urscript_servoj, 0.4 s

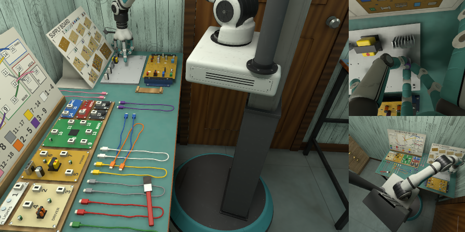R joints 26 69 61 0 50 107, 671 -303 817, 0 0 -100, -69 -73 0, 11, tips 0 -13 146, 112 -36 130, 8 11 146, -8 11 146, -109 -35 133. Torso joints 742. Base. Camera -31 914 1461, 24 -74 -62, -95 -32 1
servoj([0.4615, 1.2046, 1.0615, 0.0036, 0.8694, 1.8652])
rq_move(237)
set_thumb([0.000, -0.013, 0.146])
set_index([0.112, -0.036, 0.130])
set_middle([0.008, 0.011, 0.146])
set_ring([-0.008, 0.011, 0.146])
set_little([-0.109, -0.035, 0.133])
set_torso([0.742])
set_base([0.000, 0.000, 0.0000])

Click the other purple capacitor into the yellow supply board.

servoj([0.4623, 1.1587, 1.0925, 0.0037, 0.8837, 1.8644])
rq_move(255)
set_thumb([0.000, 0.009, 0.132])
set_index([0.102, -0.033, 0.138])
set_middle([-0.004, -0.006, 0.134])
set_ring([0.004, -0.005, 0.133])
set_little([-0.100, -0.033, 0.140])
